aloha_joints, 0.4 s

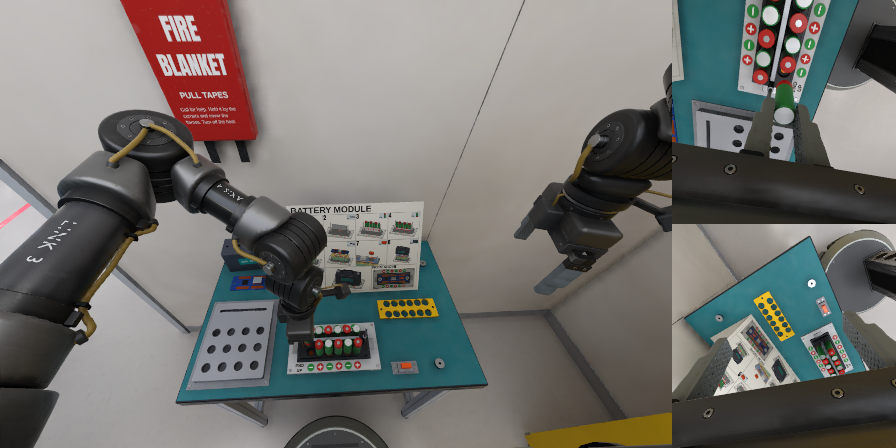R joints 145 53 -127 135 -76 29 -89, 374 -354 375, 0 0 -100, -96 28 0, 110. L joints 98 3 -112 127 -67 -6 122, 347 59 159, 0 0 -100, -100 -2 0, 20. Torso joints 849. Base. Head -2 45. Camera 133 -2 709, 71 -2 -70, -3 -100 0
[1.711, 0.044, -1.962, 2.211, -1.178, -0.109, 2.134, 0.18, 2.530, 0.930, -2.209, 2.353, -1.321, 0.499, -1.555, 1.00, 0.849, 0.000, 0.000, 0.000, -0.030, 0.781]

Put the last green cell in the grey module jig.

[1.549, 0.029, -2.080, 2.088, -1.129, -0.268, 2.023, 0.09, 2.523, 0.930, -2.210, 2.357, -1.317, 0.491, -1.550, 1.00, 0.852, 0.000, 0.000, 0.000, -0.030, 0.781]
